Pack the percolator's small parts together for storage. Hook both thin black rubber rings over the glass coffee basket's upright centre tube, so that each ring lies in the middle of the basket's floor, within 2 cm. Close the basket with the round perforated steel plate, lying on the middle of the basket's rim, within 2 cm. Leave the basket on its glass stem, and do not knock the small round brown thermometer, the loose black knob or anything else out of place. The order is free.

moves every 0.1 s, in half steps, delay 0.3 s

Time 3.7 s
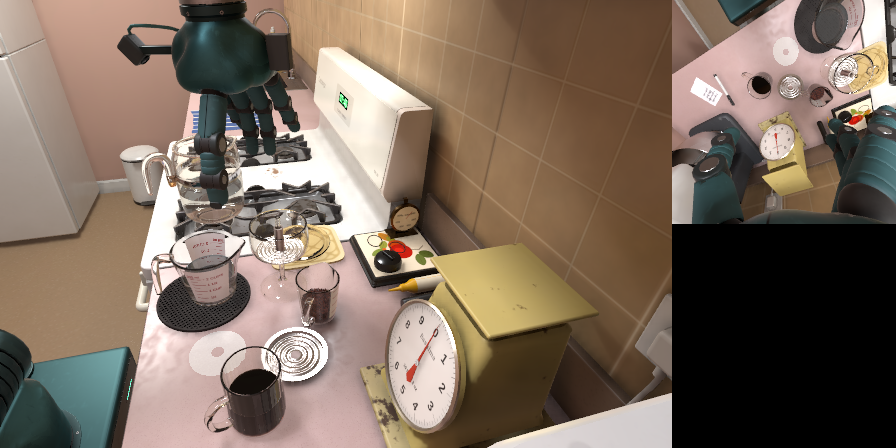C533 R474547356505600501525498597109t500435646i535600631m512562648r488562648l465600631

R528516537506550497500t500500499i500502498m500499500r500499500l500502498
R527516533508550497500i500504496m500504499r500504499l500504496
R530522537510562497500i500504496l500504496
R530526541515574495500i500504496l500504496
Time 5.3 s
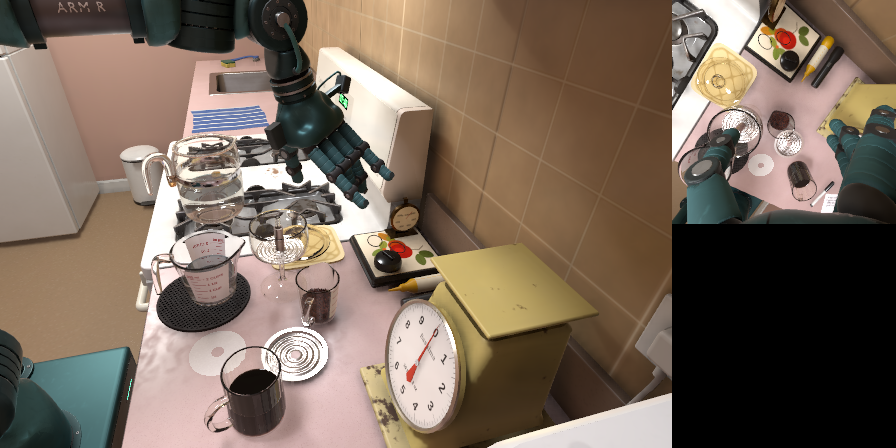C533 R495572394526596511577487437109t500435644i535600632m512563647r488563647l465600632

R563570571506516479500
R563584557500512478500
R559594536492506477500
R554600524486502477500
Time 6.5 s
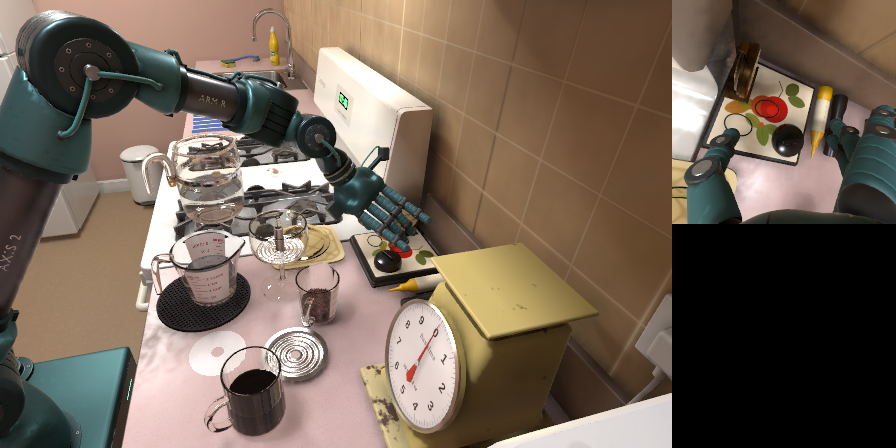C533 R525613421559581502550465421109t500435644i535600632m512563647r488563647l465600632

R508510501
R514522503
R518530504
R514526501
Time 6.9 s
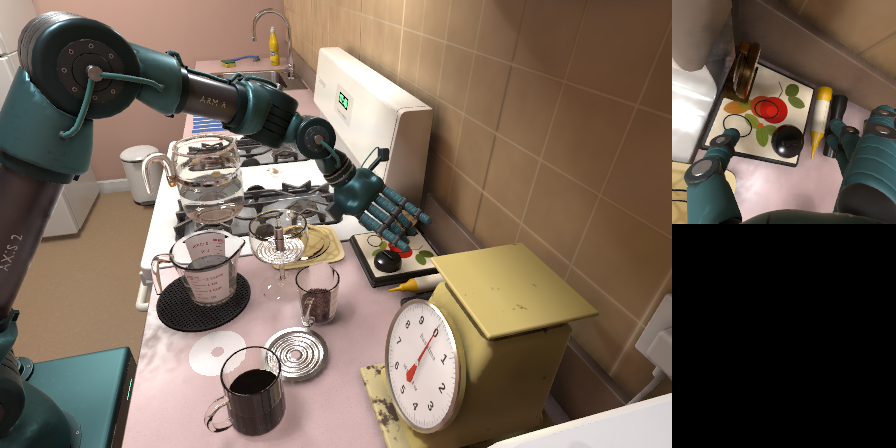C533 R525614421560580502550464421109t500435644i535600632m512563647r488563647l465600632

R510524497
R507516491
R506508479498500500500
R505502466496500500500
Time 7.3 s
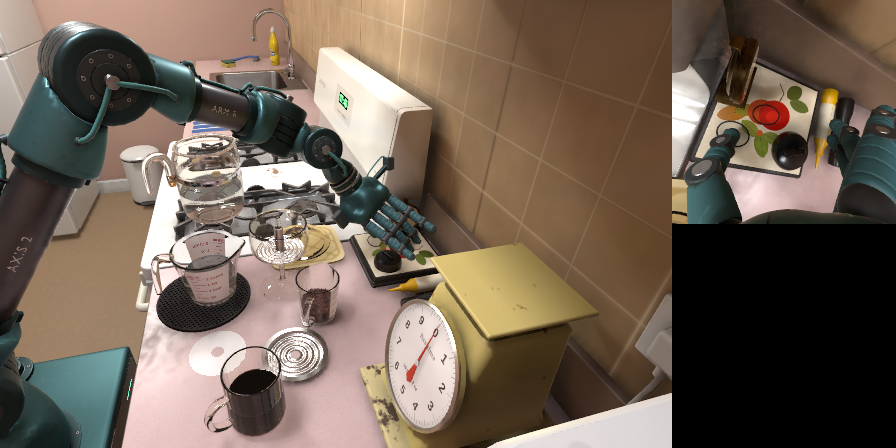C533 R528619422560580501550464421109t500435644i535600632m512563647r488563647l465600632

R504502460492500501500
R498500464488496503500
R484498480481490506500
R473498493477486510500t500501501
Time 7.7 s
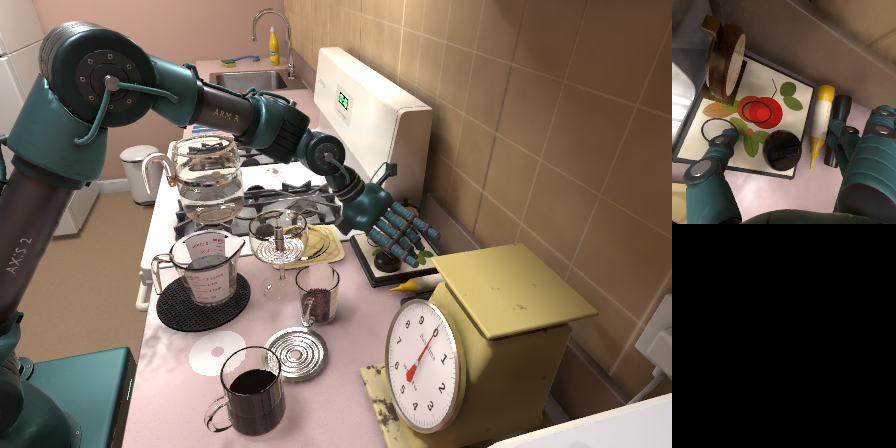C533 R530620417560580501550464421111t500434644i535600632m512563647r488563647l465600632

R465500505475484512500t500501501
R467500507477484510500
R471504505479484508500
R478506502483486506500t500497500
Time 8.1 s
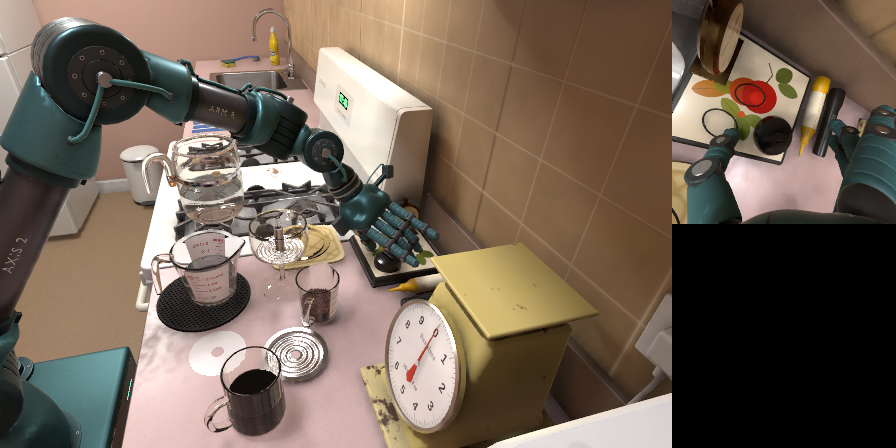C533 R526619414556583495557457429109t500436644i535600632m512563647r488563647l465600632

R482508500487490505500t500497499
R484508500490492501500t500496499
R486510499
R490508499496498500500t500498499
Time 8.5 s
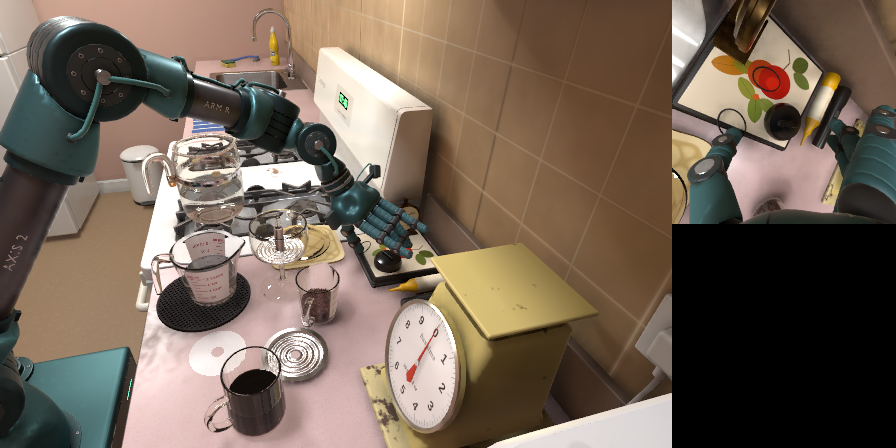C533 R521619414552585490565453441107t500437645i535600632m512563647r488563647l465600632

R494504499
hold
hold
hold
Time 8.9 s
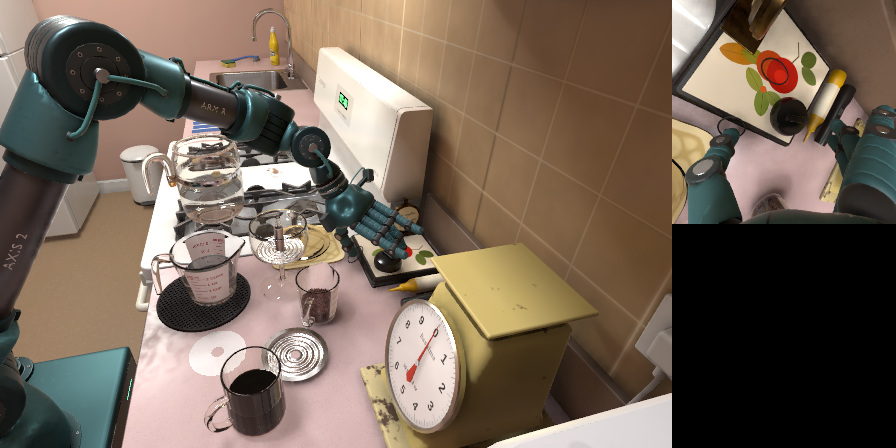C533 R518621414552584489567451445110t500435645i535600632m512563647r488563647l465600632

R504504500
R506508501t500501500
R506512501
R504512500
R500512496498498502500
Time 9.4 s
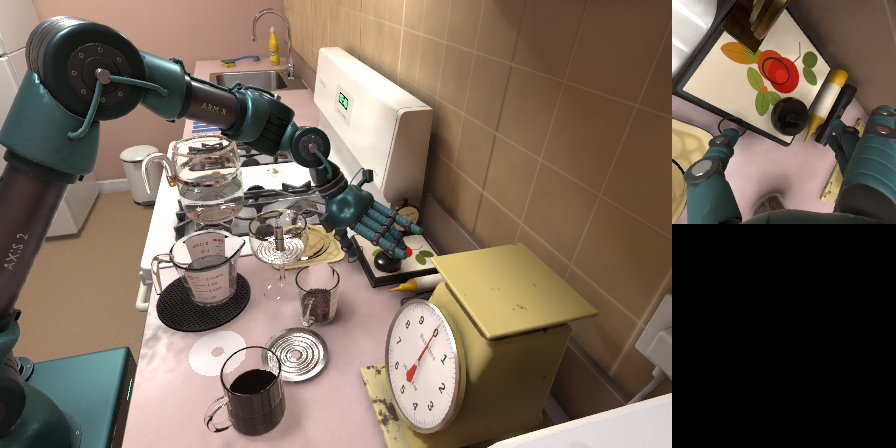C533 R519622414552584488567451445110t500434644i535600632m512563647r488563647l465600632

R499508490
R498504484496496504500
R498504480493496505500t500499500
R499504474493494505500
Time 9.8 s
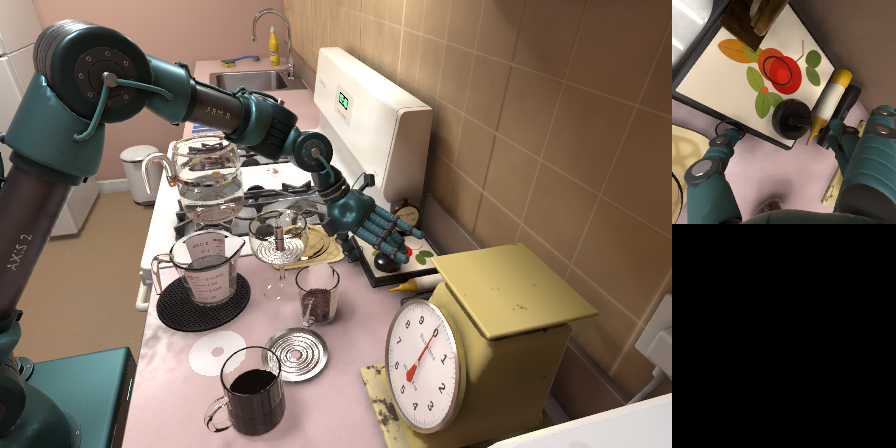C533 R519624414552585488568451446109t500435644i535600632m512563647r488563647l465600632

R501506470491490507500
R505504466489486507500
R509504467485482507500
R516502465477478506500
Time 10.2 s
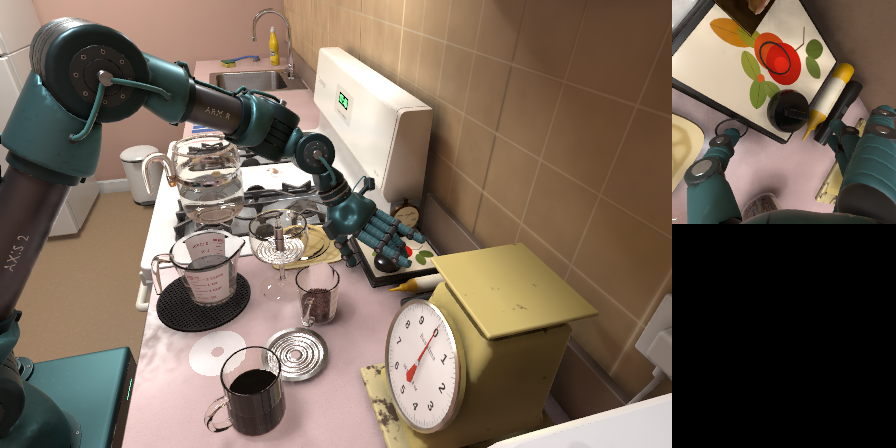C533 R519624410549586487571452449109t500435644i535600632m512563647r488563647l465600632

R522502464473474505500
R524502464474474503500
R526502460478478502500
R528502461482484500500t500499501
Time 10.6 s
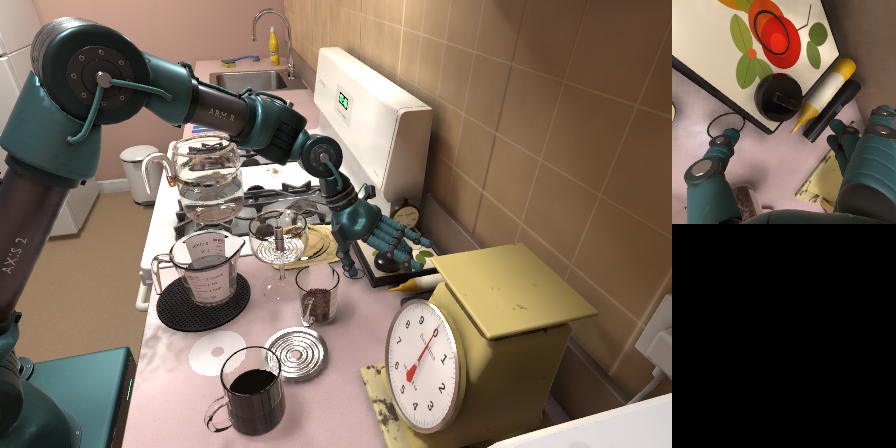C533 R521624403546587484580451465110t500435644i535600632m512563647r488563647l465600632

R530502459484488500500
R528502459486490501500
R528504457488490501500
R524506462490490499500
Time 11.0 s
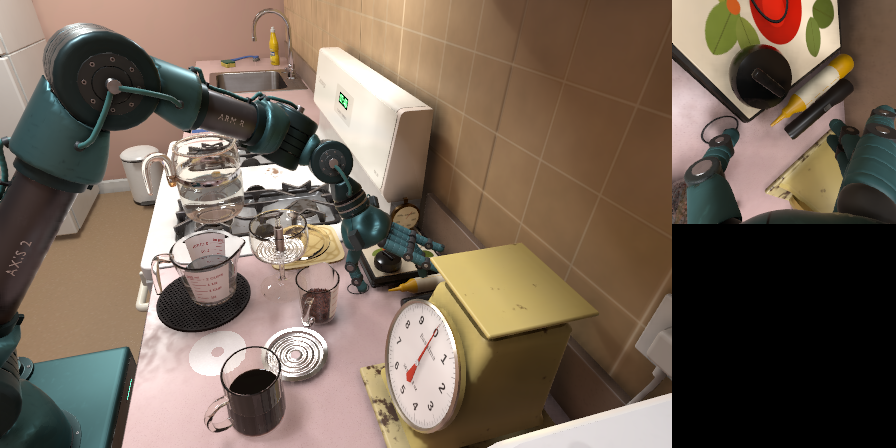C533 R526624396547585478585449484110t500434644i535600632m512563647r488563647l465600632

R519506470490492497500
R512506483t500501500
hold
R502506496498500498500
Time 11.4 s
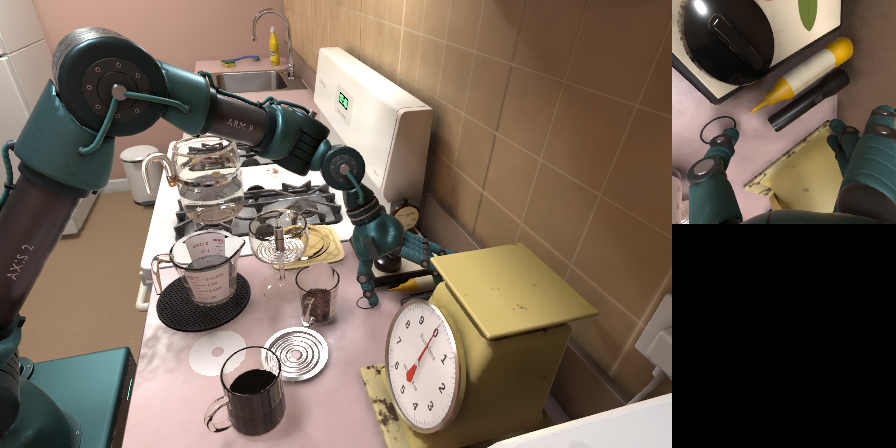C533 R531623388547585475586450493110t500434645i535600632m512563647r488563647l465600632

hold
hold
Rt500500499
R502502498502502498500t500503500i500503497m500497500r500497500l500503497
R501494494508506499500t500507500m500494500r500494500
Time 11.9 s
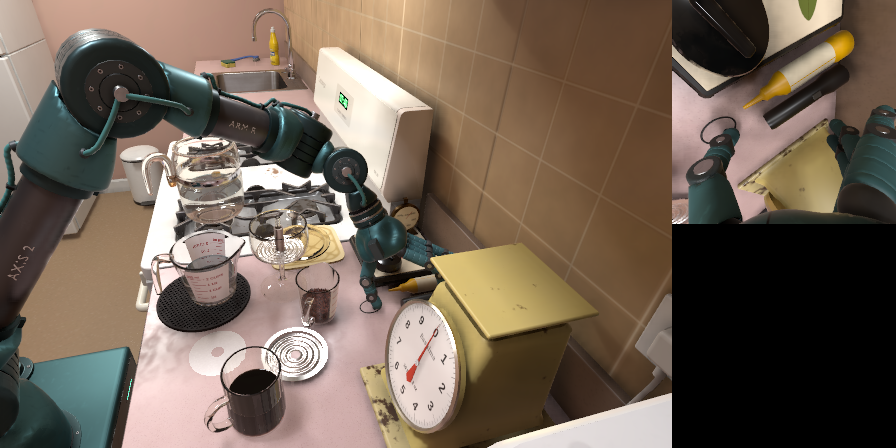C533 R532623387548584474586450495110t500435645i535600632m512563647r488563647l465600632

R499484490516512500500t500510500m500490500r500490500
R493472489528520503500t500511500i500503497m500489500r500489500l500503497
R485472492535528508500m500489500r500489500
R474480497539534510500t500507500m500489498r500489498
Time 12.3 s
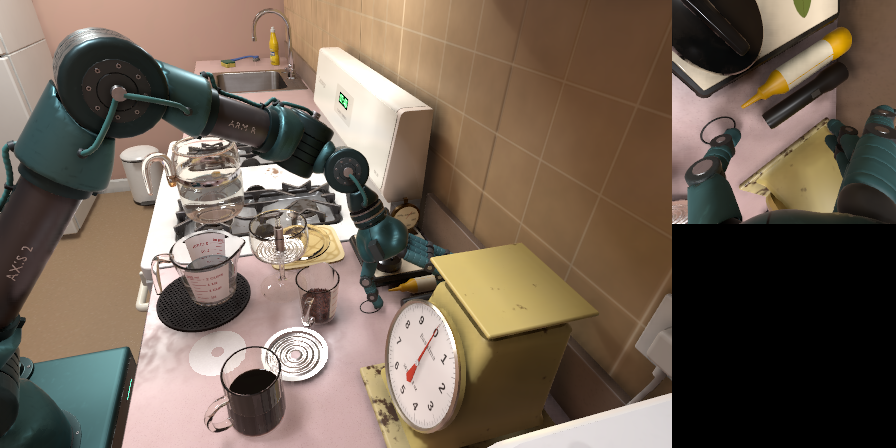C533 R532623386547585475586450492106t500436644i535599632m512560647r488560647l465599632

R465492505541538512500t500506500m500488494r500488494
R459500510539540514500t500507499m500488489r500488489
R456506514534540518500t500508498m500489486r500489486
R458510516532540521500t500510495m500496493r500496493
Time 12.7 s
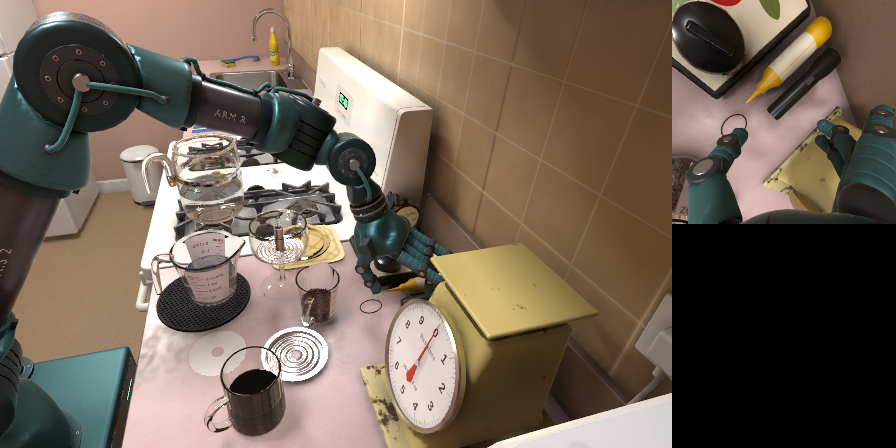C533 R528618385539591489583460462081t500446645i535599633m512546646r488546646l465599633

R465516513528542525500t500510492m500496494r500497494
R471522507519544528500t500510489r500498497
R481530504511546529500t500510487
R492534501503548528500t500504493
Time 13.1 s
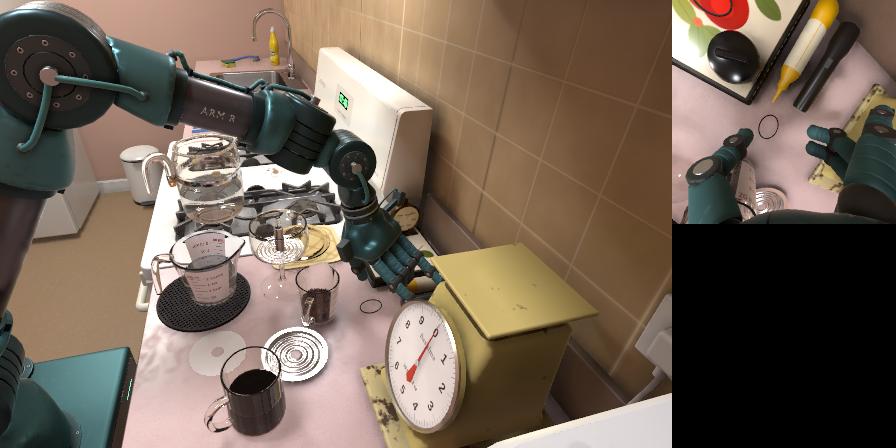C533 R520619388528596500573479435062t500453643i535599633m512533633r488533633l465599633

R498532498500542524500t500502495
R502524498498530518500t500501498
R502514498497516510500t500499503m500499500r500498500
R500508498497506506500t500502503i500501499m500496499r500496499l500501499
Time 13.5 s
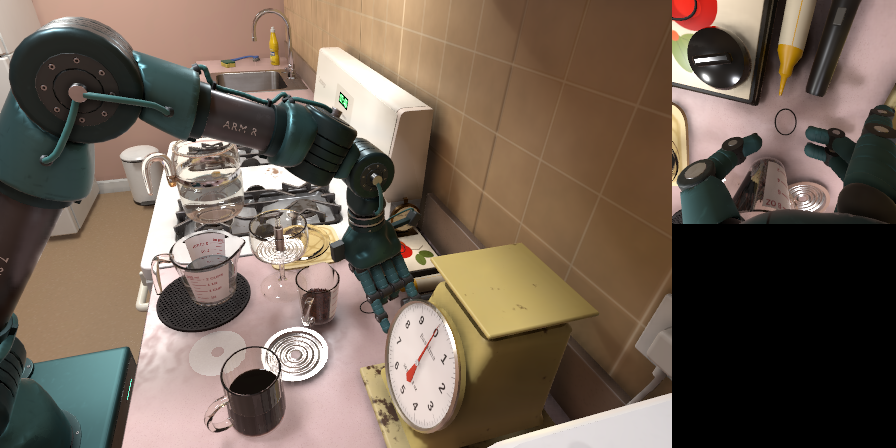C533 R516625389510599503550498413047t500465631i535599633m512531631r488531631l465599633

R500500500t500501500i500504496m500500499r500500501l500504496
R500500500500500500500i500504496m500501500r500501500l500504496
R500500500i500504496l500504496
R500502500
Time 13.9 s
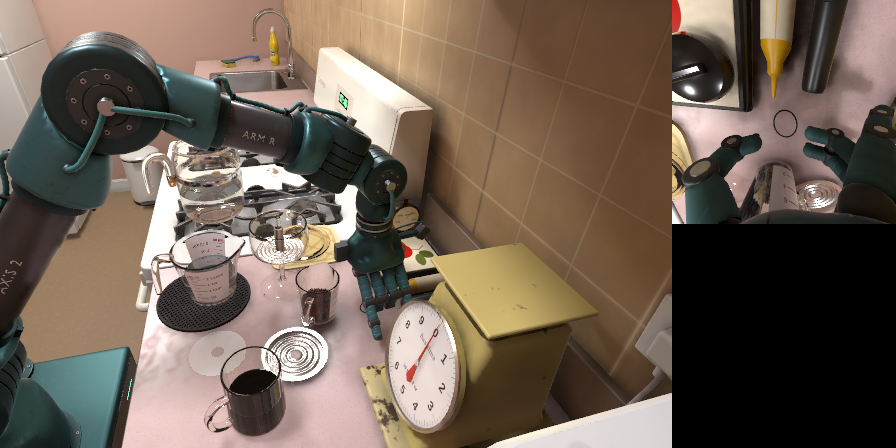C533 R516628389501600501537500407045t500466631i535598633m512529630r488529630l465598633

R502512498498500500500t500500499
R502522498496500502500i500507494
R502526500
R500524500i500504496l500504496
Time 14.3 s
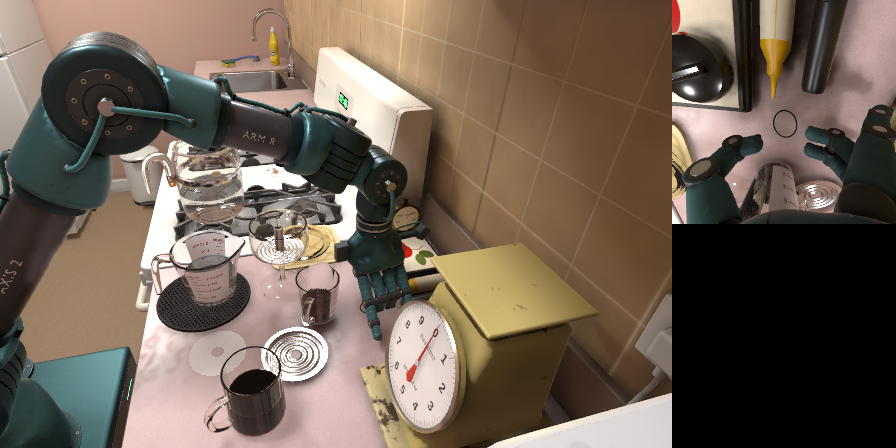C533 R516629389502600500537500407046t500467629i535598633m512531631r488531630l465598633

R500520500498500500500
R500518500
R500516500i500504497
R500516500i500504496
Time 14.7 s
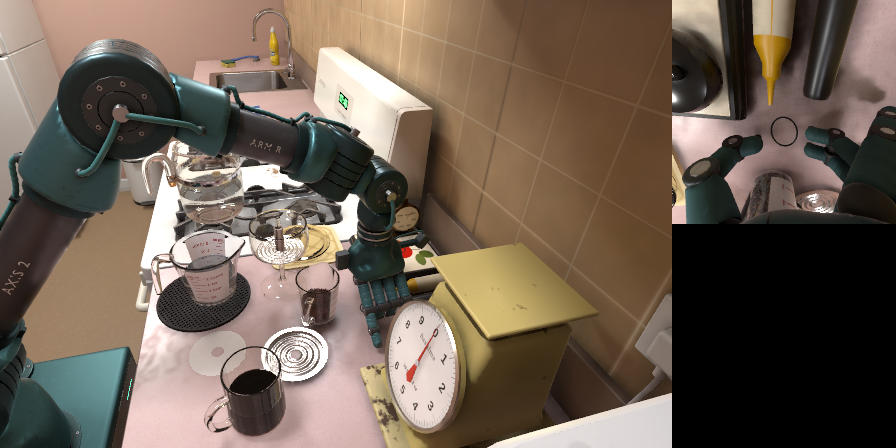C533 R516634388501600499537498407046t500467628i535602630m512531631r488531630l465597634

Rl500504497
Ri500504497l500504496
Ri500502498l500504496
Ri500504497l500504496
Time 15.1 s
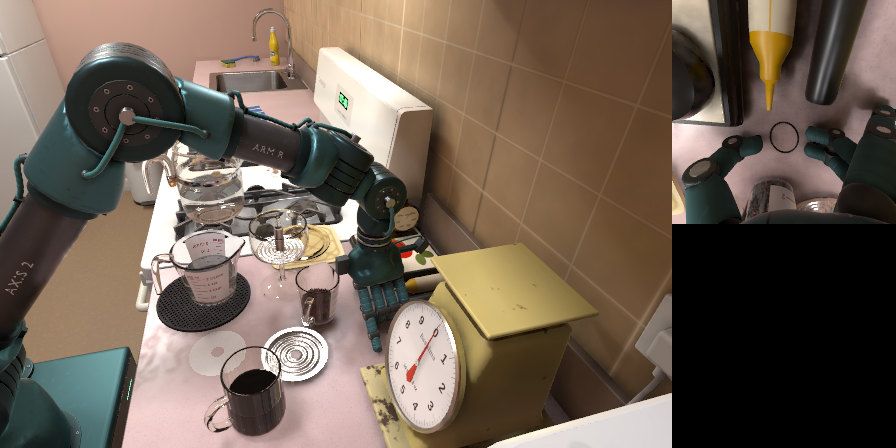C533 R516636388501600498537498407045t500467628i535600631m512531630r488531630l465598633

Rt500500501i500501499
Rt500504501m500497500r500497500
Rt500506501m500495500r500495500
hold
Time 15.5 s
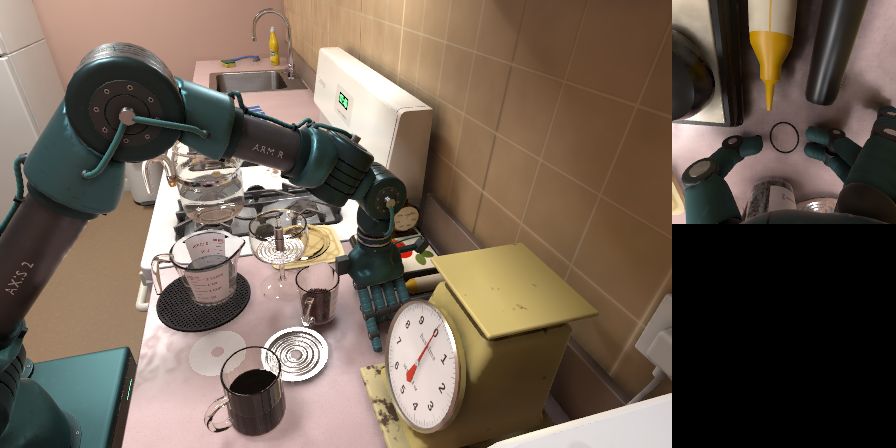C533 R516636388501600498537498407045t500467628i535602630m512531630r488531630l465598633

Rm500495500r500495500
Rm500495500r500495500
Rm500495500
Rt500498500m500495500r500495500
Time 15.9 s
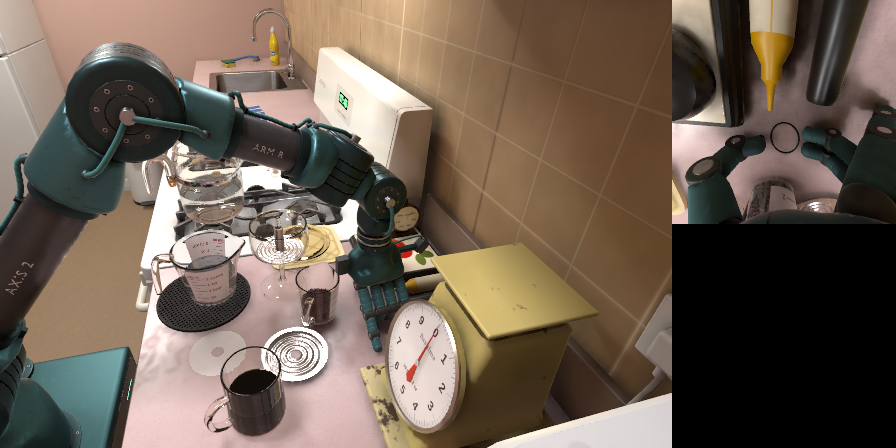C533 R516636389501600498537498407038t500471628i535600631m512527630r488527630l465599633

Rm500495500r500495500
Rm500495500
Rt500498501m500496500r500496500
Rm500496500r500496500
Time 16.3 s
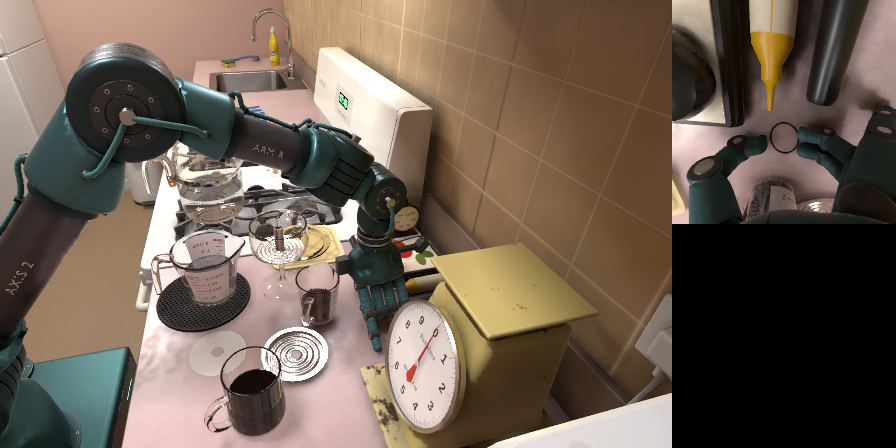C533 R516636389501600498537498407032t500472628i535600631m512522630r488522630l465599633

Rm500496501r500496501
Rm500496501r500496501
Rm500498500r500496500
Rt500505501r500499500l500503497
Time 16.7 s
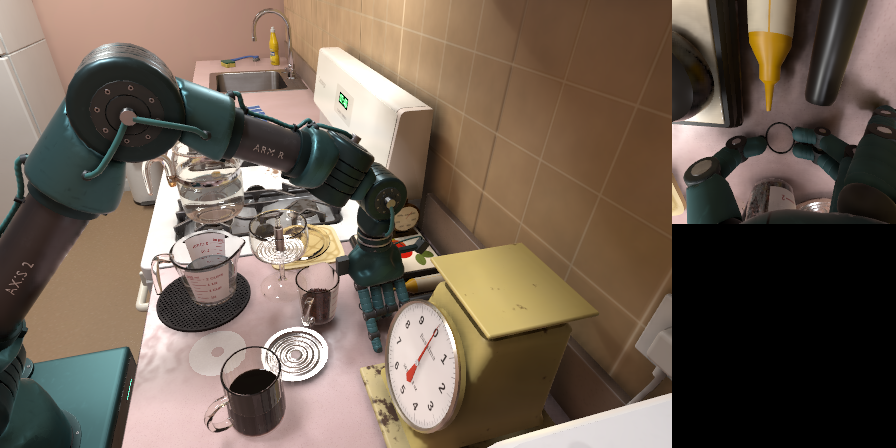C533 R516636388501600498537498407027t500471627i535600631m512517630r488517630l465599633

Rt500506500i500499500m500499499r500499499l500501499
Ri500498502l500499500
Rt500505500i500497502l500499501
Rm500498500r500499500l500499501
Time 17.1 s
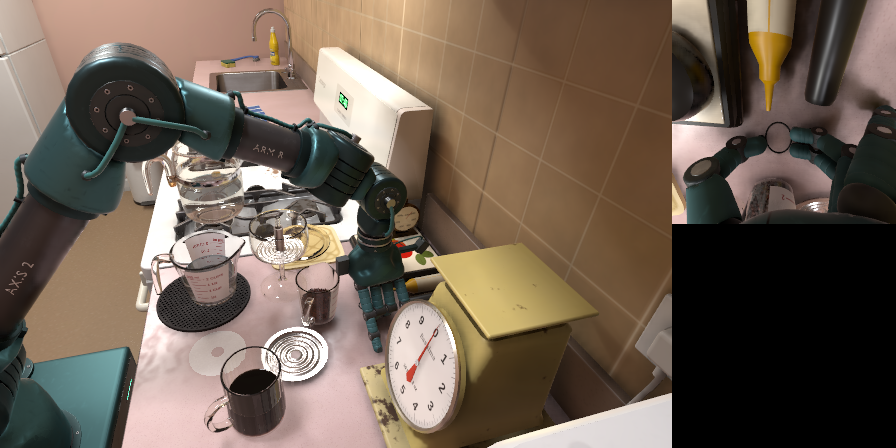C533 R516636388501600498537498407024t500471627i535600631m512514630r488514630l465599633

Ri500498501l500499501
Rt500503500r500498500
Rm500498500
R500500500t500503500r500498500
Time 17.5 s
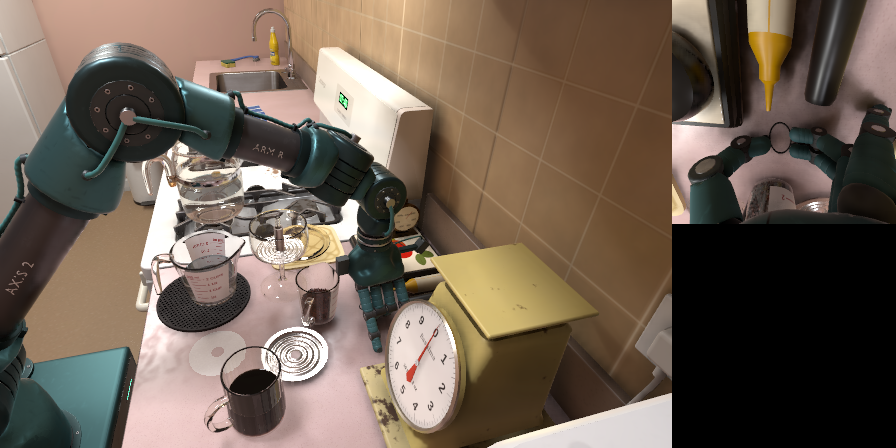C533 R516636388501600498537497407019t500476627i535597634m512513630r488513630l465598633

R500492500m500498500r500498500
R498486502t500503500
R498482502m500498500r500498500l500499501
R500478500t500503500m500498500r500498500
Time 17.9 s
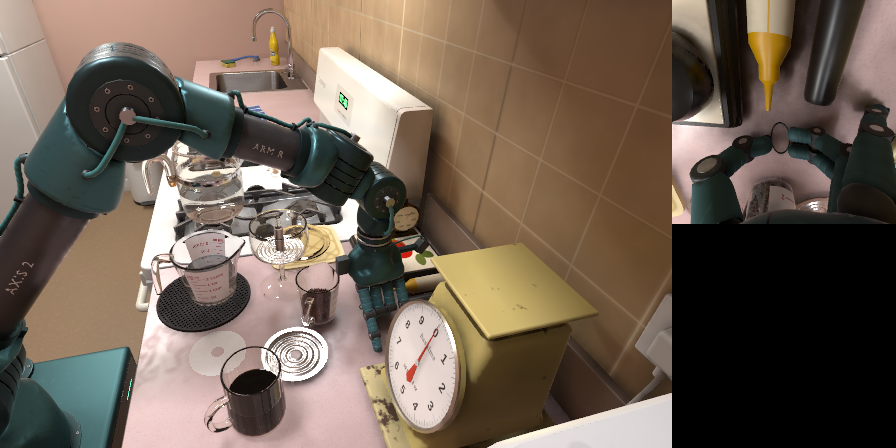C533 R516636388501600497537497407016t500478627i535596635m512512630r488512630l465598634

R502474500m500497499r500498499
R502468500i500504497r500497499
R500466500t500503499m500497499
R500478500
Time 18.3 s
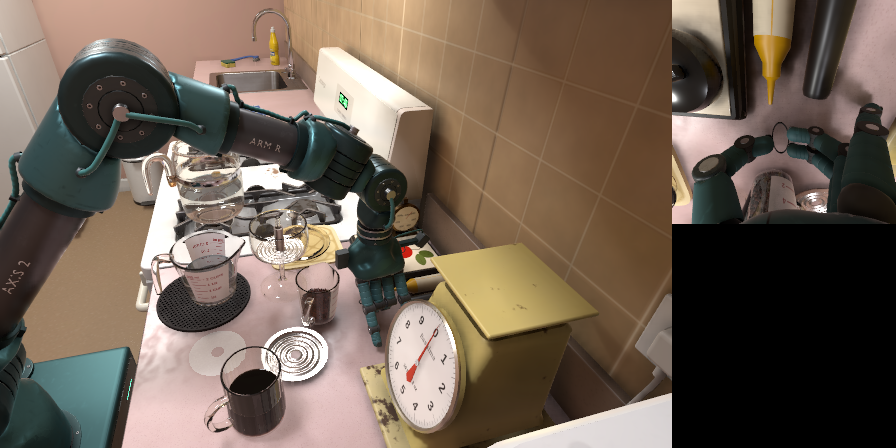C533 R516632388501600498537498407013t500479628i535592638m512511631r488511630l465596635

Rr500498500
R500500500t500503499
hold
hold
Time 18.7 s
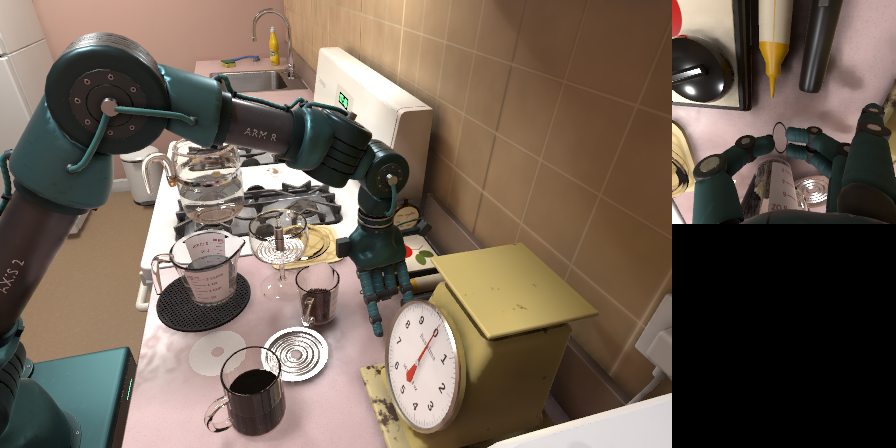C533 R516627388501600498537498407011t500480628i535593637m512509630r488509630l465596635

Rt500501500i500502499m500499500r500499500
Rt500499500i500501500m500499500r500500499
Rm500501500r500501500
hold
Rt500498500m500503500r500503500
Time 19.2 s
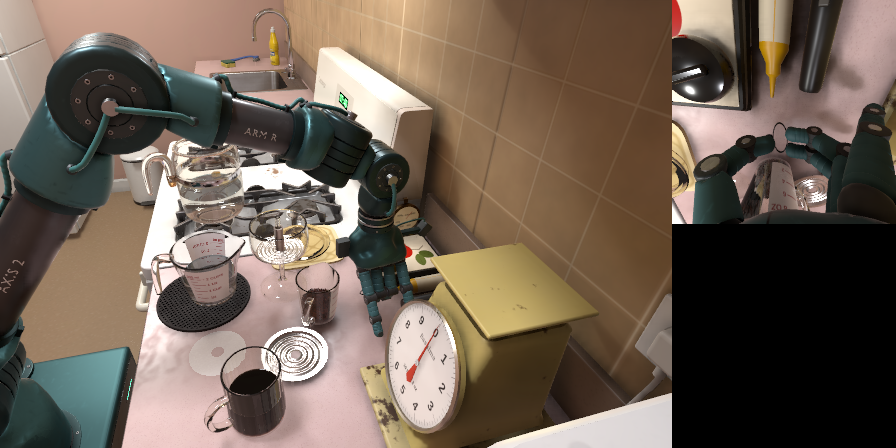C533 R516627388501600498537498407011t500480628i535593637m512509630r488509631l465596635

Rt500497500m500503500r500503500
Rt500497500m500504500r500504500
Rt500498500m500504500
Rt500500499
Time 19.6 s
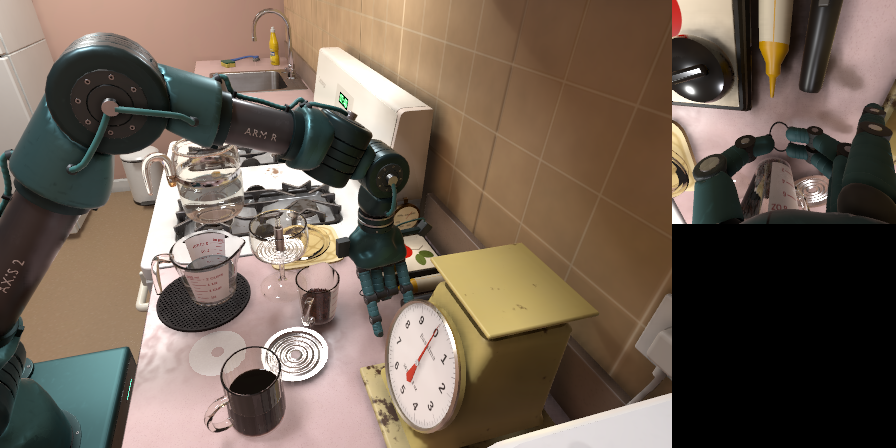C533 R516627388501600498537498407012t500480628i535593638m512510631r488510631l465596635

Rt500501500
hold
hold
hold
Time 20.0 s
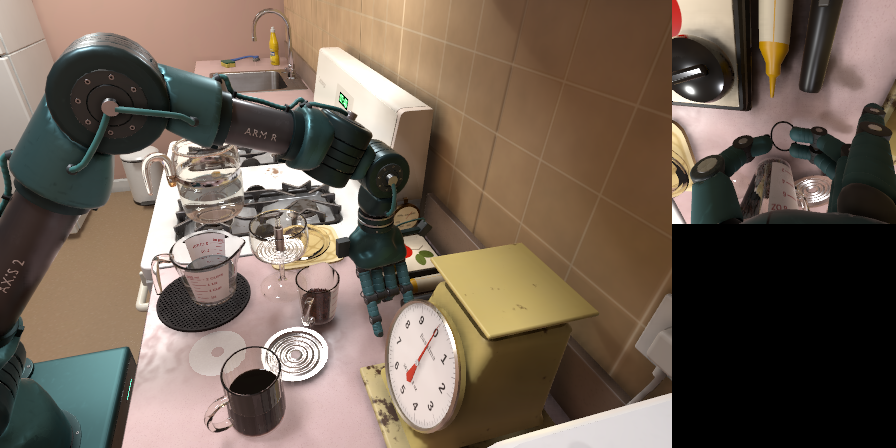C533 R516627388501600498537498407018t500477628i535592638m512514631r488514630l465596635

R498488502500500498500m500500499
R494472501502500496500
R488446503505500492500m500499499
R484422502507500489500
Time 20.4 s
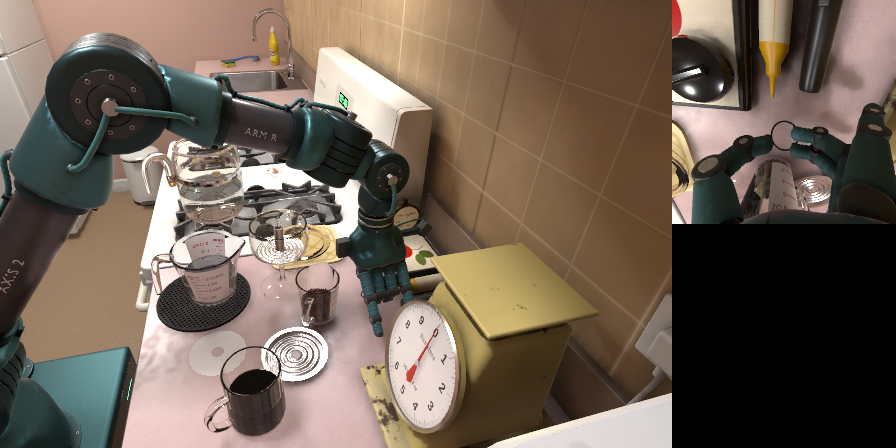C533 R516627388501600498537498407018t500478628i535592638m512515631r488514630l465596635

R479402504508500485500
R475394506508500485500
R465392511509498487500m500498500
R450400515509498493500r500501501
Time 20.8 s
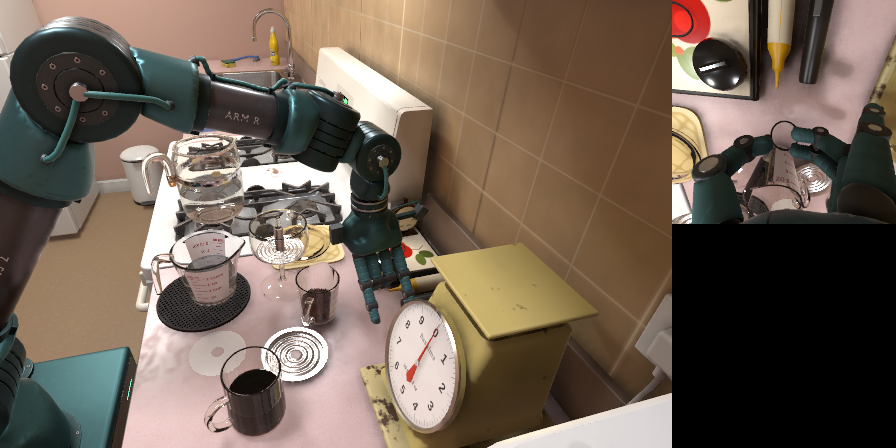C533 R514617389506600501537499407018t500478628i535592638m512515630r488514630l465596635

R430422521506498501500
R411448527503496506500
R400474532499494514500m500499499
R396492534496494518500
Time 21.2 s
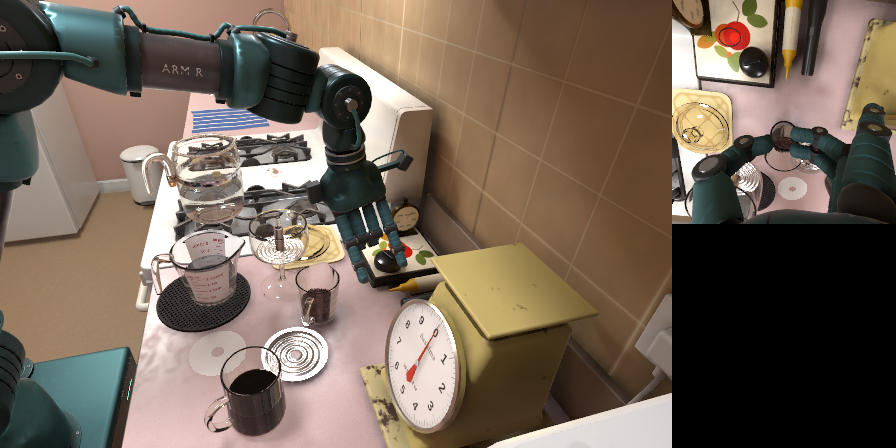C533 R507596391515599507538501407017t500478628i535592638m512514631r488514630l465596635

R400502532496496520500
R411504527496496518500
R436504522497498514500
R460504514497498510500r500502501
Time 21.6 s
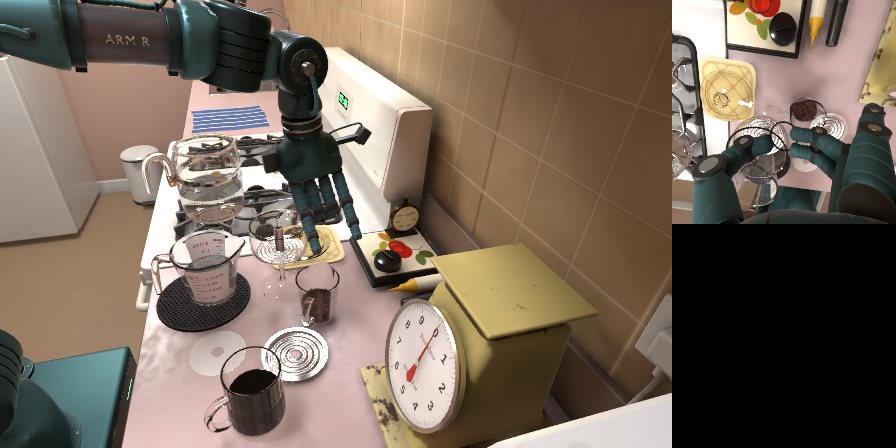C533 R488589397508599507541503409017t500478628i535592638m512514631r488514630l465596635

R481502506
hold
hold
Rm500499498r500501501
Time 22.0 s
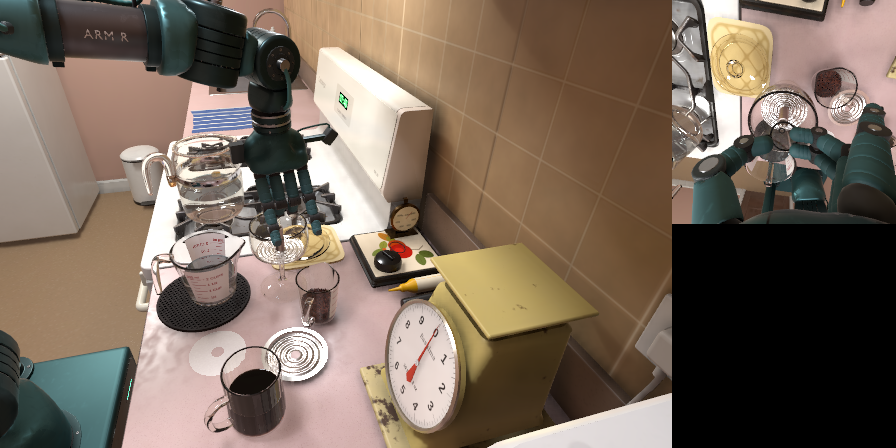C533 R474589402499600505542505409017t500478628i535592638m512514631r488514630l465596635

hold
R500506500
R498516500
R498526498
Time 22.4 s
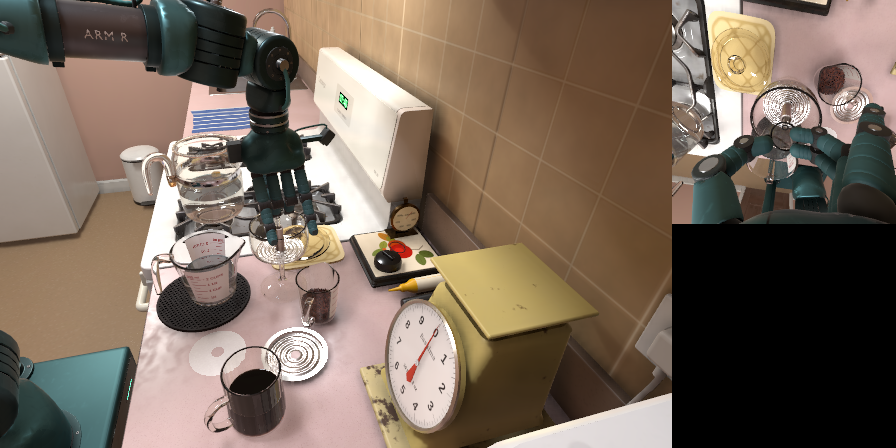C533 R473589402498600505542505409018t500478628i535592638m512514631r488514630l465596635

R498530498
R500530498
R500528500
R500526500m500498499
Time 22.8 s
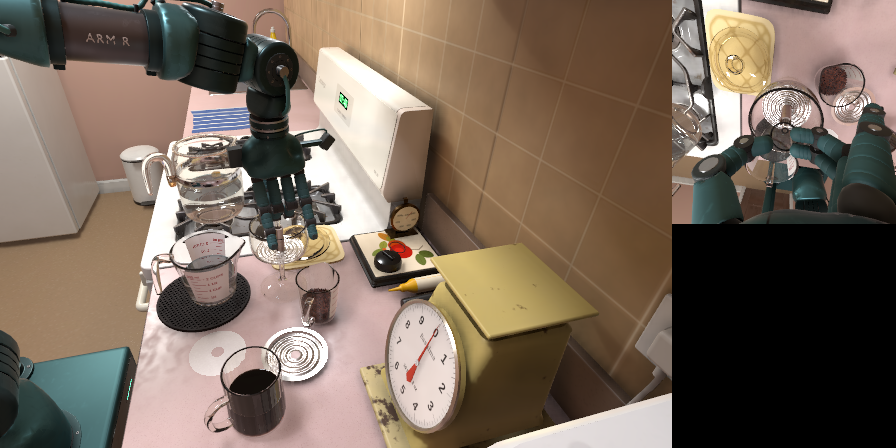C533 R473592402498600505542505409018t500478628i535592638m512515630r488514630l465596635

R500524500
R500518500
hold
hold
